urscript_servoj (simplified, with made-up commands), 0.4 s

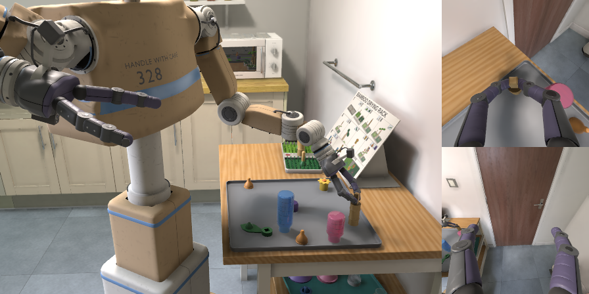R joints 35 133 -64 134 23 14 -172, 367 -419 557, 87 40 -29, 42 -91 1, 126, tips 0 -74 146, 0 74 147. L joints 13 10 2 73 -22 -43 101, 535 304 112, 66 -11 -74, -16 -99 0, 7, tips 0 10 145, 0 -14 146. Torso joints 690. Base. Camera 697 -785 713, -46 80 -38, 87 49 -2
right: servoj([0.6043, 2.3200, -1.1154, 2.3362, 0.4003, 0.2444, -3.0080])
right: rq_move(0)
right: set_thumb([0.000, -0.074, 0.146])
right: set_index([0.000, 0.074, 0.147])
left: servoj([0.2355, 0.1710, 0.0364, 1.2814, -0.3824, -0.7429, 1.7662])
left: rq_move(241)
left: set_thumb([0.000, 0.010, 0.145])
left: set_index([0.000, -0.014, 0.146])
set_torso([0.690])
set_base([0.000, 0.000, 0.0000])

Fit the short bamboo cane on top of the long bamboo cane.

right: servoj([0.6020, 2.3169, -1.1120, 2.3328, 0.3987, 0.2435, -3.0065])
left: servoj([0.0196, 0.2680, 0.2844, 1.5493, -0.6799, -0.7650, 1.9324])
left: rq_move(255)
left: set_thumb([0.000, -0.012, 0.133])
left: set_index([0.000, 0.018, 0.128])
set_base([0.000, 0.000, -0.0002])
